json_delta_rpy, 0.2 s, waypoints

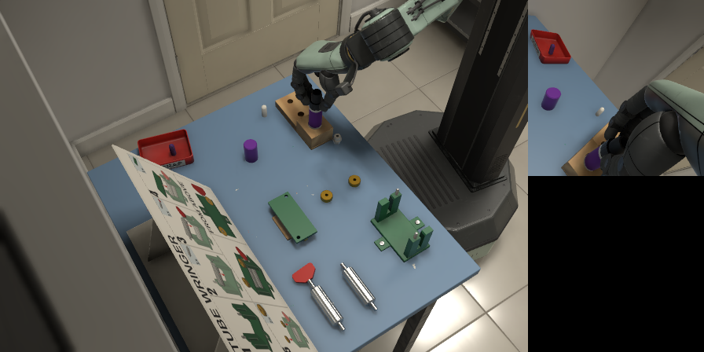R 541 150 123, 1 0 -100, 46 -89 0, 19, tips 20 36 148, 31 73 149, 8 74 149, -13 52 67. Base. Camera 900 868 1036, -17 -53 -83, -93 37 -4

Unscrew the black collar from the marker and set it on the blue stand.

{"arm": {"position": {"x": -1.0, "y": -0.7, "z": 1.0}, "rotation": {"roll": -0.3, "pitch": 0.4, "yaw": 0.0}, "grip": 0.03, "thumb": {"thumb_x": 1.3, "thumb_y": 23.9, "thumb_z": -7.8}, "index": {"index_x": -1.7, "index_y": -8.7, "index_z": -2.9}, "middle": {"middle_x": -0.2, "middle_y": -11.1, "middle_z": -4.7}, "ring": {"ring_x": 0.0, "ring_y": -0.4, "ring_z": 0.4}}, "base": {"forward": 0.1, "left": 0.0, "turn_left": 0.0}}
